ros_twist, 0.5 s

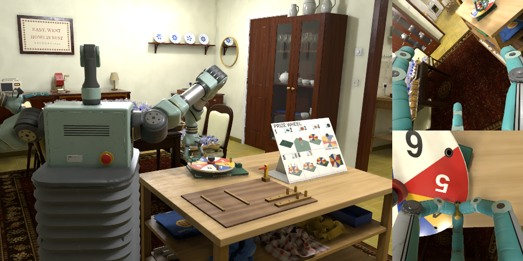R 438 -396 62, 0 0 -100, 11 99 0, 6, tips 0 -11 131, 10 5 132, -9 6 132. L 437 310 317, 39 -85 -35, -92 -33 -21, 142, tips 0 82 147, 71 -41 147, -71 -41 147. Base. Camera -1226 -270 572, 97 -9 -20, -8 -100 2

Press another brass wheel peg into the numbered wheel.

right_twist: {linear: {x: 0.000, y: 0.000, z: -0.027}, angular: {x: 0.00, y: 0.00, z: 0.00}}
right_gripper: {position: 0.000}
right_thumb: {thumb_x: 0.000, thumb_y: 0.000, thumb_z: 0.000}
right_index: {index_x: 0.000, index_y: 0.000, index_z: 0.000}
right_middle: {middle_x: 0.000, middle_y: 0.000, middle_z: 0.000}
left_twist: {linear: {x: 0.000, y: 0.000, z: 0.000}, angular: {x: 0.00, y: 0.00, z: 0.00}}
left_gripper: {position: 0.142}
left_thumb: {thumb_x: 0.000, thumb_y: 0.000, thumb_z: 0.000}
left_index: {index_x: 0.000, index_y: 0.000, index_z: 0.000}
left_middle: {middle_x: 0.000, middle_y: 0.000, middle_z: 0.000}
cmd_vel: {linear: {x: 0.000, y: 0.000}, angular: {z: 0.000}}
